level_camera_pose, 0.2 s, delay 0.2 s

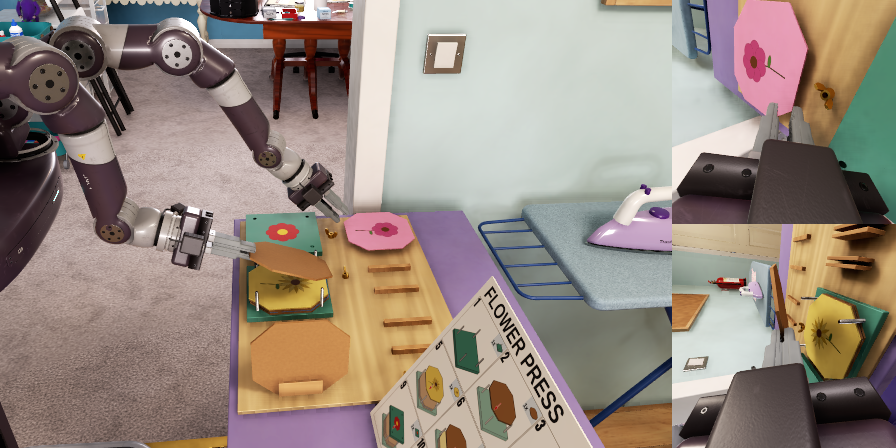R -134 596 835, 95 30 8, -26 91 -32, 3. L 32 688 1122, 68 72 9, -72 69 -9, 17. Base. Camera 739, 2 54 84, 100 -4 0
R466649459595530508474591468003 L508672531568572509428569491017 B500500500

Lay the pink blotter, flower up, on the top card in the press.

R465651469592537512463593495000
